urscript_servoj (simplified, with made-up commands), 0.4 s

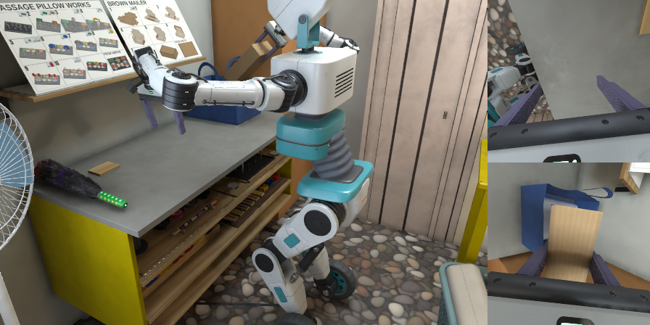R joints 102 82 -71 102 84 -76 109, 542 -456 349, 72 3 -69, 69 2 73, 71. L joints 110 65 -99 97 112 -90 -55, 456 309 200, 1 -26 -97, 100 4 0, 120. Torso joints 282. Base. Camera -455 1198 624, 50 -76 -42, -84 -55 -2
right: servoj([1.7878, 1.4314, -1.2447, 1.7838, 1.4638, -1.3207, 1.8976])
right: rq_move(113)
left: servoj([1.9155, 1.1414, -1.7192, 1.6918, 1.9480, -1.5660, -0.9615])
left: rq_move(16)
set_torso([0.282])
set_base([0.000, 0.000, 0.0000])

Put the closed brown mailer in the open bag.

right: servoj([1.7503, 1.3687, -1.4181, 1.6893, 1.4117, -1.1002, 1.8849])
right: rq_move(125)
left: servoj([1.9153, 1.1424, -1.7192, 1.6924, 1.9481, -1.5656, -0.9620])
set_base([0.000, 0.000, 0.0001])
